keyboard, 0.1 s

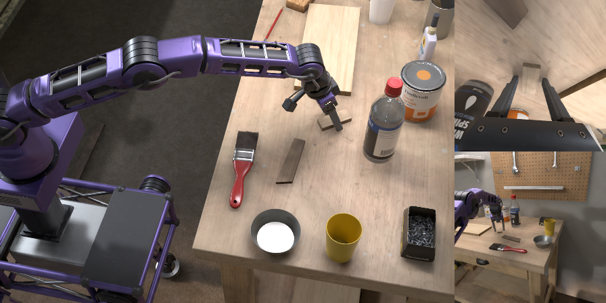R 203 1147 957, 32 94 12, -37 1 93, 51. Camera 1164, -4 80 60, 100 6 0

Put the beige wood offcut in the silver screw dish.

> x40
